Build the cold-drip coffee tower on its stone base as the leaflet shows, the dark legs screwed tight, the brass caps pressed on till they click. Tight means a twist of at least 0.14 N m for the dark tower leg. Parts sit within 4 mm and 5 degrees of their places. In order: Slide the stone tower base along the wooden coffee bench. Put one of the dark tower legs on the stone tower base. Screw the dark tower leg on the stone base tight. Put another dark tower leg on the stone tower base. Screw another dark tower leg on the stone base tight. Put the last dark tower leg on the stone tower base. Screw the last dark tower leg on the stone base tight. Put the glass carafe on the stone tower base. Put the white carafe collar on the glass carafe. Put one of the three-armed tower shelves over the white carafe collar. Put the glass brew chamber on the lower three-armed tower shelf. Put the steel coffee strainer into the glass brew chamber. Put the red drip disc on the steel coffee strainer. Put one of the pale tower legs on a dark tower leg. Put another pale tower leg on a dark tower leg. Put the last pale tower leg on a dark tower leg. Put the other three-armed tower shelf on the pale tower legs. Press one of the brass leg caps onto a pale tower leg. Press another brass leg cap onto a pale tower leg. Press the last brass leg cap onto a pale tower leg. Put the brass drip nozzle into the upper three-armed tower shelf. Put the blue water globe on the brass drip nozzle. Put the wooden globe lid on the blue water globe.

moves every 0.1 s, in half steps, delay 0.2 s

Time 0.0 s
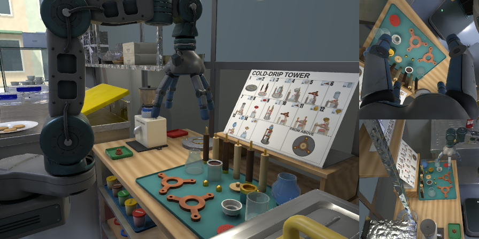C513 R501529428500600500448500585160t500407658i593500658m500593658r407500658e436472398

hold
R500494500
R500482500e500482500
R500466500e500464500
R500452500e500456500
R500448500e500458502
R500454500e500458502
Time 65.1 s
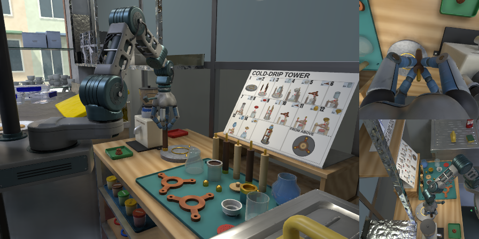C513 R481569534500600501533499594019t500480654i519500655m500518654r482500655e453463481

R496500498500592502500
R498500498500576500500
R496502498500564500500
R498500498500558500500
R498500500500552500500
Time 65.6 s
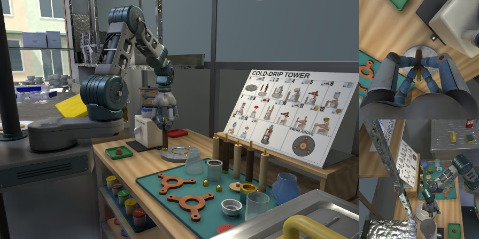C513 R481569534500600500592500539019t500480654i519500655m500518654r481500655e452462482

R496500500500534500500
hold
hold
hold
Rt500505498i490500495m500490495r510500495
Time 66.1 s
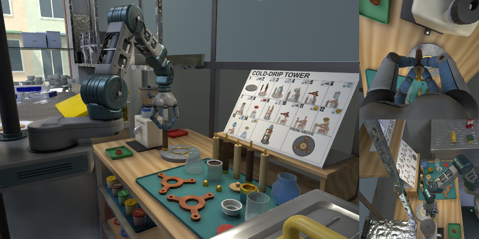C513 R481569533500600500600500509019t500480654i519500655m500518654r482500654e452461483

R496496500500494500500t500499500i501500500m500499500r501500500
R496496500500464500500t500498500i502500500m500502500r498500500
R498496500500428500500t500496500i504500500m500504500r496500500
R498496502500404502500t500496500i504500499m500503499r496500499
R498498502500392500500t500498500i503500500m500502499r497500500
R500500500500390500500e507508491
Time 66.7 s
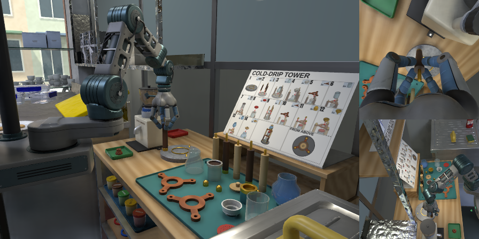C513 R481568533500600500590500543026t500477654i523500655m500522655r479500655e452462482

R500500500500390500500t500499501i503500501m500504501r496500501
R502500500500390500500t500496502i504500502m500506502r494500502
R500500502500388500500t500495502i505500502m500507502r494500502
R500500500500388500500t500495502r495500502
R500500498500390500500t500502501i497500501m500498501r502500501
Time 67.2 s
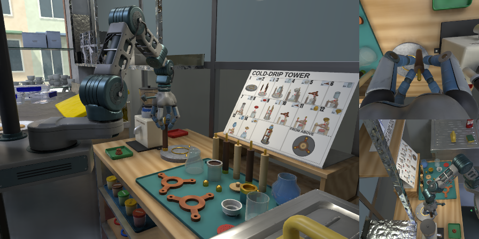C513 R481568534500600500510500599034t500473656i527500656m500526656r473500656e453463480

R500500500500390500500t500503501m500498501
R500500500500390498500t500504500i496500500m500497501
R500500500500390500500i497500499m500498499r503500499
R500500500500390500500t500506497i490500496m500491496r509500496
R500500500500390500500t500502499i496500499m500497499r503500499
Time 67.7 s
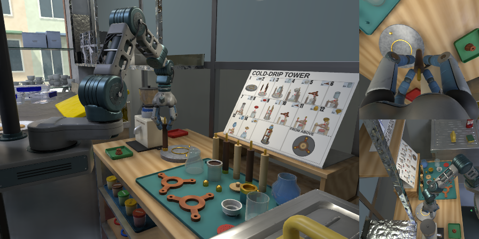C513 R481568534500600500420500560034t500474657i526500657m500527657r474500657e454464479

R500500500500390500500t500505498i492500497m500493497r507500497
R500498500500398500500t500507502i504500502m500495503r501500503
R500500500502414500500t500501500i497500499m500498500r502500500
R500502500502448500500t500505497i487500494m500490495r511500495
R500504500500486500500t500511492i477500488m500480487r521500487
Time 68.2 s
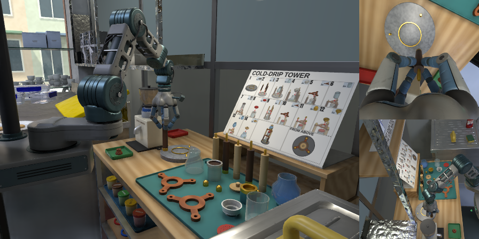C513 R481568534500600500405500467022t500480657i522500656m500520656r479500656e454465479

R500502500500534500500t500510494i482500491m500483490r518500490
R500502500500572500500t500507496i486500493m500487493r514500492e500500498
R500502500500596500500t500506497m500488493
R500500500500608500500t500509496i483500491m500486492r516500491
R500500500500610500500t500510495i481500489m500483490r518500489
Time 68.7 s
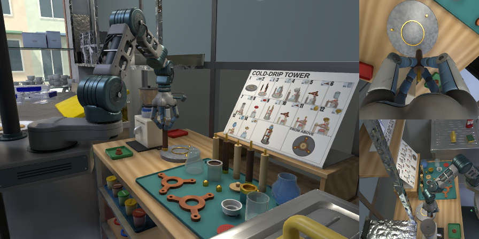C513 R481569534500600500400500496019t500480655i519500655m500518655r481500655e454465479

R502500500500612500500t500509495i483500491m500486492r516500491
R500500500500612500500t500506497i488500494m500490495r512500494
R502500498498612500500t500509496i485500492m500488494r514500492
R500500498498612500500t500507497i487500493m499490495r512500493e502504502
R500500498500614500500t500509496i485500492m499488494r515500492
